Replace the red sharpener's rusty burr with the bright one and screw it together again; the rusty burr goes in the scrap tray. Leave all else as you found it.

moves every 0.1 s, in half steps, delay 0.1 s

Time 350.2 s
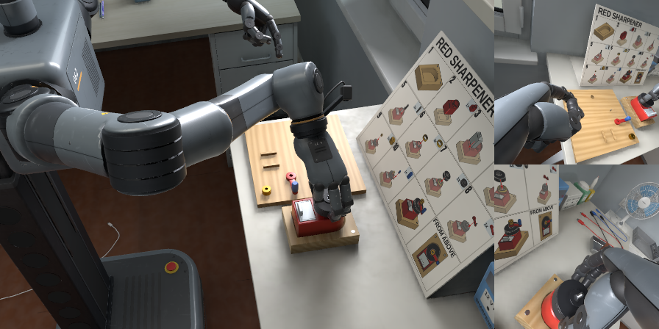C546 R527680399503600502529501404056t516510624i527583624m506583624r487542557e462605357 L491656492482558420406466496000t535423594i529390621m506460565r487463560e403625580

R502492499496426501500t500498500i500502500m500502500e461492457
R500488500496404501500t500495500i500505500m500505500r500500501e444492444
R500490500498396501500r500499504e433500437
R498494501498392501500t501497500r500498506e426506437
R498496501500392500500t501499500r500499506
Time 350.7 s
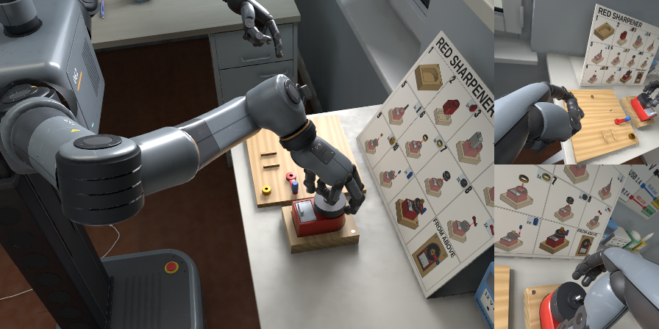C546 R527678399500600500591500460066t516506624i527588624m506588624r487541561e447605343 L491656492482558420406466496000t535423594i529390621m506460565r487463560e403625580

R500498500502396499500r500500505
R500498500502398499500r500500503
R499498498502410499500
R501498497502426499500
R502498499502432499500
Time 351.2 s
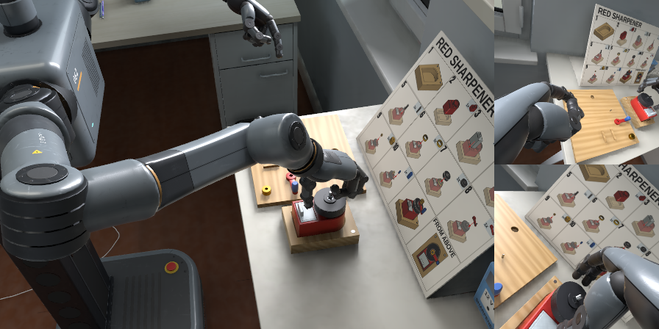C546 R527678399500600499590500544066t517505624i527588624m506588624r487540566e436606337 L491656492482558420406466496000t535423594i529390621m506460565r487463560e403625580

R502498499502434499500e512488510
R502498499500434500500
R500498500500434500500
R498500501500426500500
R500500500500416500500
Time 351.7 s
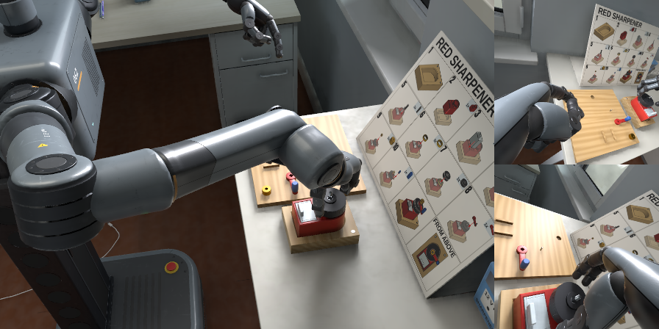C546 R527678399501600500545499589066t517505624i527588624m506588624r487540566e442605340 L491656492483558420406466496000t535423594i529390621m506460565r487463560e403625580

R500500500500406500500
R500500500501398502500
R500500500499394503500e577526561
R499500498498392501500
R499500498498392501500
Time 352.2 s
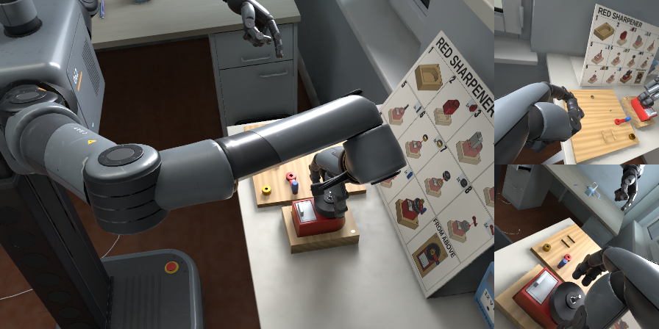C546 R527678399502600502454499589066t517505624i527588624m506588624r487540566e460613353 L492656492483558420406466496000t535423594i529390621m506460565r487463560e403625580

R497506499496392501500e560520576
R499508498496394501500
R501508497496398501500
R499510498496414499500e525510544
R499504498497452499500
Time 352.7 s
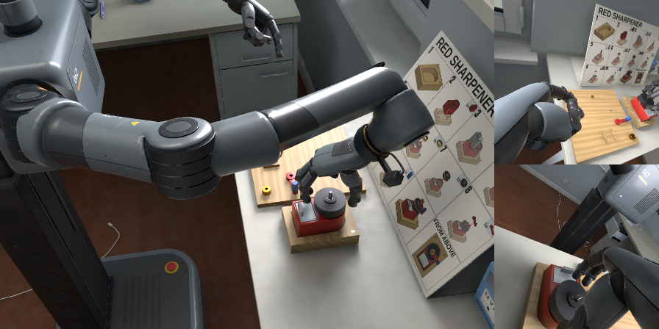C546 R527680399500600502401500515066t517505624i527588624m506588624r487540566e472617369 L492656493482558420406466496000t535423594i529390621m506460565r487463560e403624580

R499500496
R499500496498498501500
hold
hold
Rt500504500i500495500m500496500
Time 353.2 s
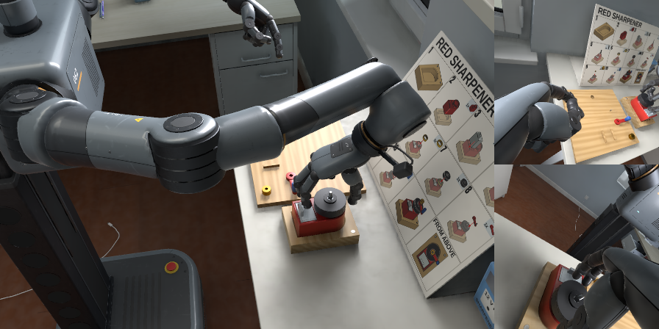C546 R526680399500600501400500509066t517505624i527588624m506588624r487540566e472617370 L492656492482558420406466496000t535423594i529390621m506460565r487463560e403624580

R500500500t500505500i499494500m500495500
Ri499494500m500495500
Rt500504500i499495500m500495500
Rt500499500i500495500m500495500
Ri500500501m500495500
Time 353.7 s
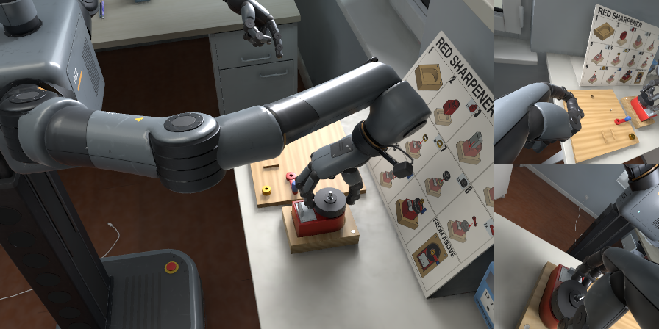C546 R526680399500600501400500509056t517508624i527581625m506581624r487540566e472618370 L492656492482558420406466496000t535423594i529390621m506460565r487463560e403625580

Rt500504500i500499500m500499500
Rt501511500i500496500m500498500r500500498
Rt501515499i500493499m500496499r500500497
Rm500495499r500500497
R500500500500512500500t501514499i499492499m500493499r500500497
R498500501500548500500r500500497
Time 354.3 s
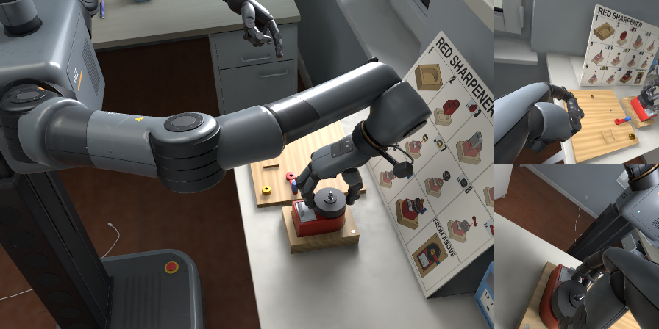C546 R527680399500600501401500512053t517511624i527580625m506581625r487540563e472618370 L492656492482558420406466496000t535423594i529390621m506460565r487463560e403625580

R500500500500580500500r500500497e481490464
R500500500500598500500
R500500500500604500500r500501497
R500500500501608502500e444482427
R500500500503608501500
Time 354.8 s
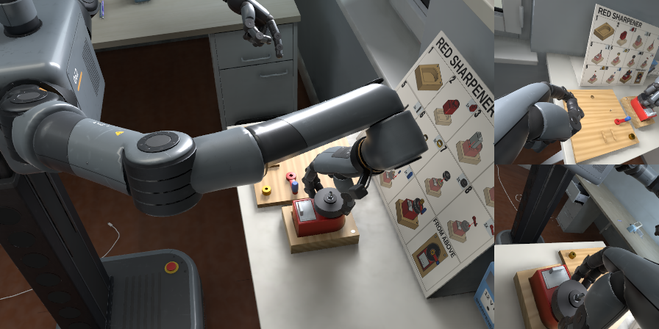C546 R527680399500600500447500585053t517511624i527580625m506580625r487541558e463614355 L492656492482558420406466496000t535423594i529390621m506460565r487463560e403625580

R500500500502606499500r500501499e429470434
R500500500500606500500
R500500500500604500500
R500500500502598499500e436470464
R500500500502584499500
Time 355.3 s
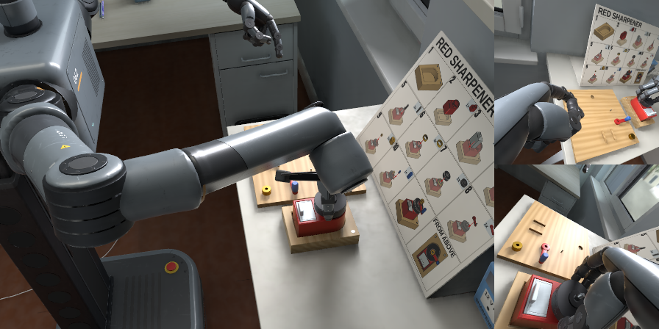C546 R527680399499600500541500591053t516511624i527580625m506580625r487542557e444606341 L491656492482558420406466496000t535423594i529390621m506460565r487463560e403625580

R500500500502572499500
R501502502499566498500
R499500503499564498500
R499500503502564499500
R499502504502564499500
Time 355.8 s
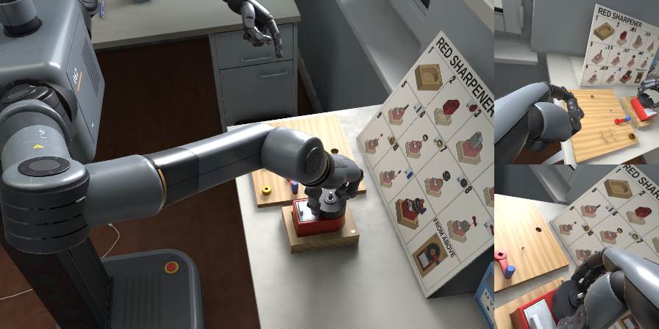C546 R527680399499600501587500549053t516511624i527580625m506580625r487542557e437605338 L492656492482558420406466496000t535423594i529390621m506460565r487463560e403625580

R499502504500572500500e507522495
R501500502500586500500
R502502499500600500500
R503502501498606501500
R501502502498606501500
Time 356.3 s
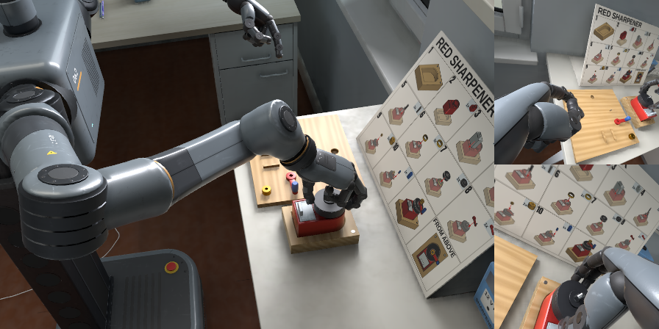C546 R527680399500600502595501468053t516511624i527580625m506580625r487542557e445608341 L491656492482558420406466496000t535423594i529390621m506460565r487463560e403624580

R502502499498606501500e575498560
R502502499497604503500
R500502500497600503500e566494570
R500502500497578503500
R500500500498540501500
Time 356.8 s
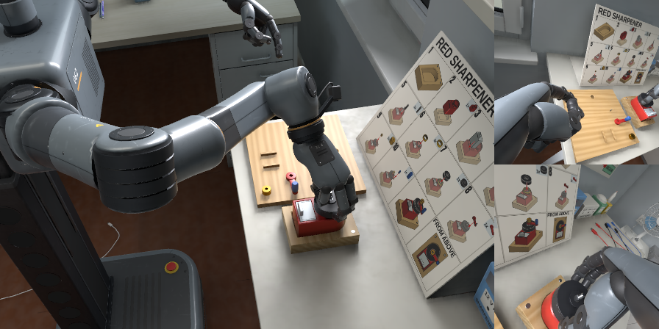C546 R527680399501600502534501406053t516511624i527580625m506580625r487542557e461608356 L492656493483558420406466496000t535423594i529390621m506460565r487463560e403625580

hold
hold
R500500500499500503500t503514499r500501499
hold
hold
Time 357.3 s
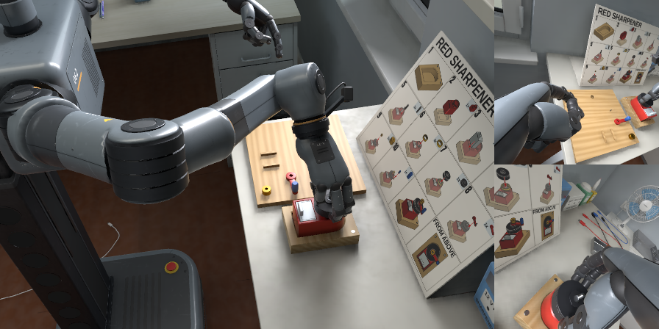C546 R527680399501600501529501404053t516511624i527580625m506580625r486543556e462608357 L492656492482558420406466496000t535423594i529390621m506460565r487463560e403625580

Rt501508500i500496500m500496500
R500502500500498500500t500501500i500499500m500499500
Rt500499500i500501500m500501500
R500500500500492500500t500499500i500502500m500502500
R500496500500462500500t500498500i500502500m500502500
R500492500500426500500t500497500i500502500m500503500e456488454
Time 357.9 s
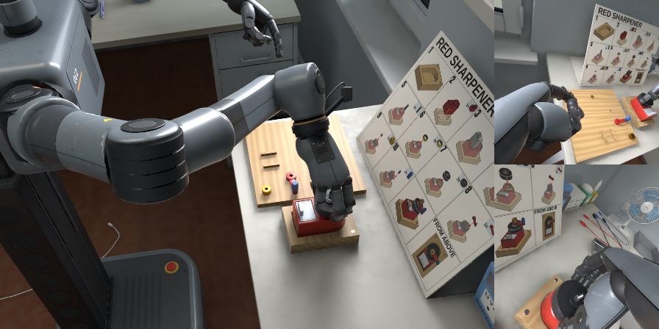C546 R528680399501600501535501406057t516509624i527582625m506582625r486543556e460608355 L492656493482558420406466496000t535423594i529390621m506460565r487463560e403625580

R497490499499406498500t500496500i501505500m500506500r500498504e438488440
R496490501499398498500t500498500m500505500r500497506e430498436
R498494501500394500500r500498507e424504438
R500498500502392499500r500499506
R498500501502398499500i500501500r500500504
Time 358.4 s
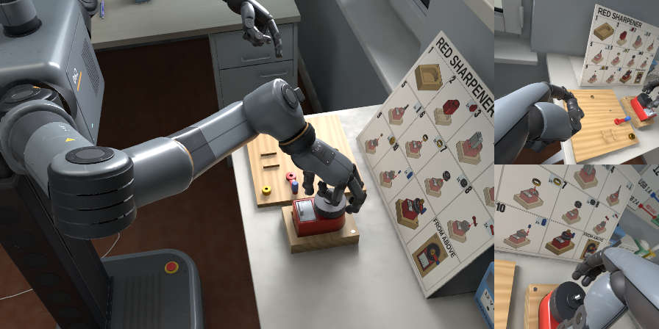C546 R527679398500600500595500470066t516505624i527587625m506588625r487540563e443607340 L491656492482558420406466496000t535423594i529390621m506460565r487463560e403625580

R498498501502402499500
R500498500502412499500t501500500r500500501
R500498500502424499500
R502498499502430499500e501488504
R502498499502432499500
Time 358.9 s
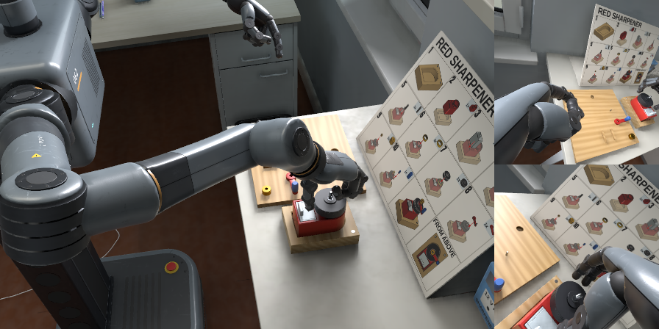C546 R527679399500600500587500550066t517505624i527588625m506588625r487540566e436606337 L491656492482558420406466496000t535423594i529390621m506460565r487463560e403624580

R502498499500434500500
R500500500500432500500e527516509
R498500501500422500500
R498502501500406500500
R498500501500396500500
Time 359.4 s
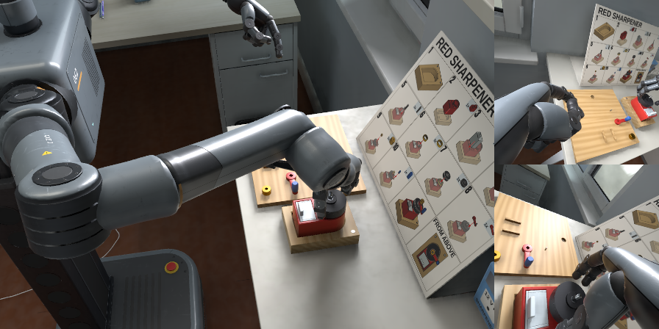C546 R527678399501600500535500594066t517505624i527588625m506588625r487540566e446610341 L491656492483558420406466496000t535423594i529390621m506460565r487463560e403625580

R498500501501394502500
R500500500499392503500
R500500500498392501500
R499504498498394501500e565522574
R499506496496394501500e556510578
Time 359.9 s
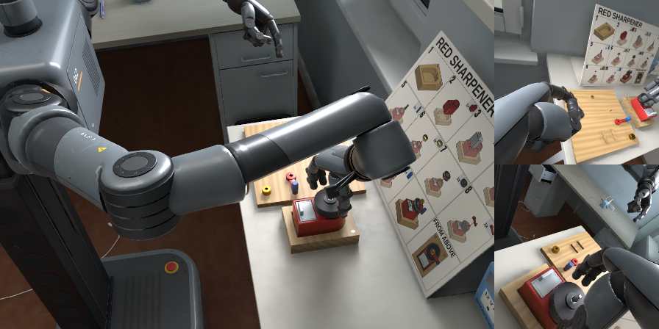C546 R527678399501600502440499580066t517505624i527588625m506588625r487540566e465618356 L492656492483558420406466496000t535423594i529390621m506460565r487463560e403624580

R499508498496396499500
R499510498496402499500e534508558
R499506498496428499500e523504539
R501502497496468501500
hold
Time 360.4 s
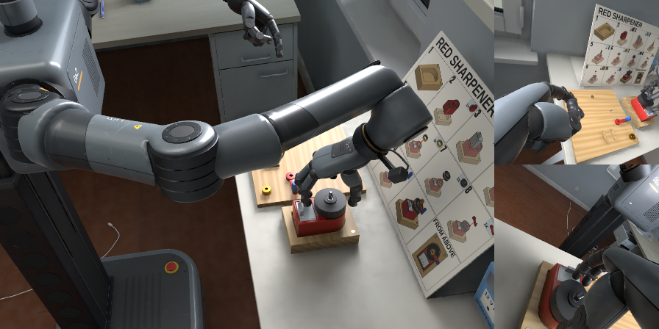C546 R527680399500600501401500512066t517505624i527588625m506588625r487540566e472620369 L492656493482558420406466496000t535423594i529390621m506460565r487463560e403624580

R499500496497500499500
R499500498
Rt500499500m500499500
Rt500504500i500495500m500495500
hold
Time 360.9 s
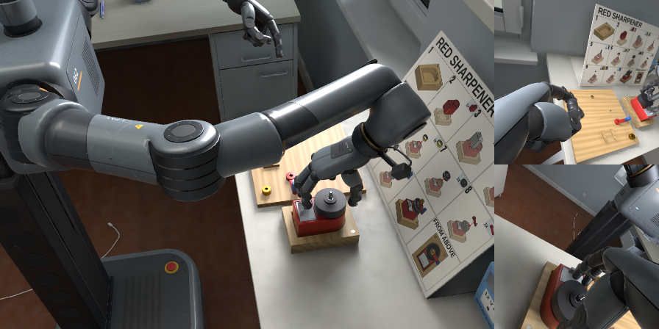C546 R527680399501600500401500512066t517505624i527587625m506588625r487540566e472620369 L492656492482558420406466496000t535423594i529390621m506460565r487463560e403624580

Ri500495500m500495500
Rt500503500i500495500m500495500
Rt500504500i500495500m500495500
Rt500499500i500499500m500499500
Rt500507500i500497500m500496499r500500499
Rt501516498i500493499m500493498r500500497
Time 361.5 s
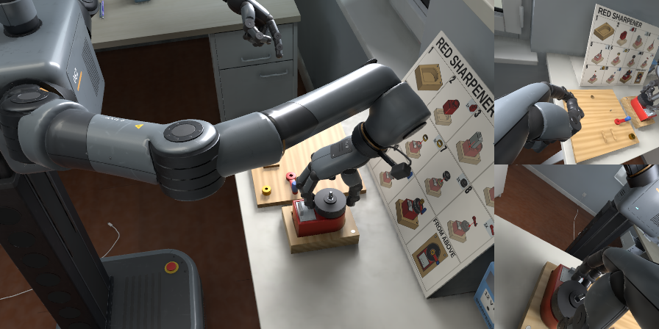C546 R526680399501600500401501512055t517509624i527581625m506581625r487540566e472620369 L491656492482558420406466496000t535423594i529390621m506460565r487463560e403624580

Rt501522498i499490499m500490498
Rm500490498r500500497
R498500501500526500500t501522497i499488499m500487498r500500497
R498500501500566500500r500500497e485494471
R500500500500594500500m500488497r500500497
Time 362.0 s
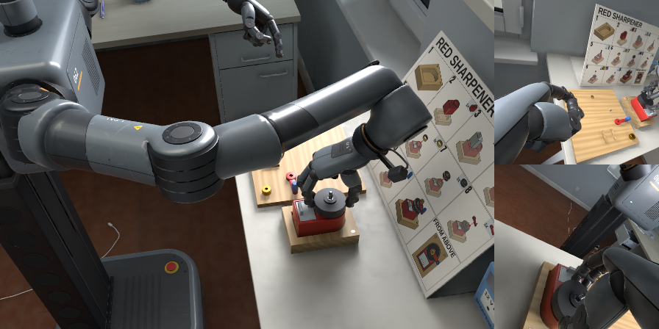C546 R526681399501600500406501534052t517511624i527580625m506580625r487540561e471619366 L492656493482558420406466496000t535423594i529390621m506460565r487463560e403625580

R500500500502606499500
R500500500502610499500r500501498e446478426
R500500500503612501500
R501500502502612499500
R500500500502612499500r500501498e422466437
